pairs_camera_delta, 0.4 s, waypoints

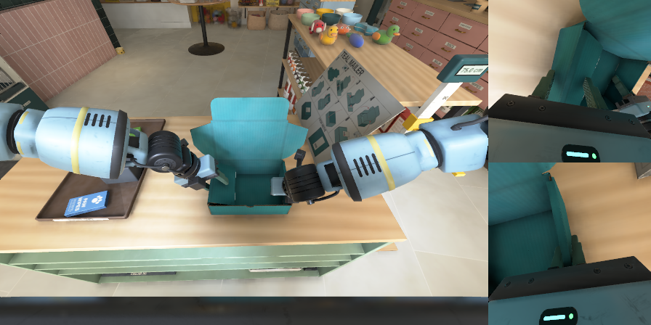R 131 86 600, 0 20 98, 100 0 0, 9. L -87 66 566, 41 43 80, 90 -33 -29, 55. Base. Head 0 50. Camera 539, 0 -64 -77

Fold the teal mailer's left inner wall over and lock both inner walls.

R: position x=-1 y=+4 z=+6 rotation rx=+0.5 ry=-0.1 rz=+0.1 grip=-1 | L: position x=+4 y=+5 z=+9 rotation rx=+7.2 ry=-7.4 rz=+8.5 grip=-1 | base forward=+0 left=+0 turn_left=+0.0 | head pan=+0.1 tilt=+0.0
